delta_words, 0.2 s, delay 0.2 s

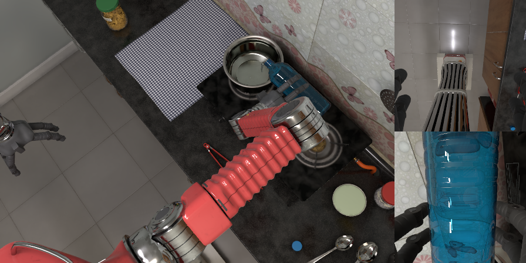R 170 1189 572, 73 29 62, -35 94 -2, 73, tips 19 -42 146, 18 47 147, -18 46 147, -18 -42 147. L -563 947 314, 0 100 0, 78 0 62, 126, tips 18 74 147, 18 -74 147, -18 -74 147, -18 74 147. Camera 1454, -12 93 34, 99 13 0

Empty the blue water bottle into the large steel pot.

R up 6 near 1 tipnear 2 tipright 3 close 15t500518497i500469495m500470495r500527495 L left 1 near 1 tipaway 0
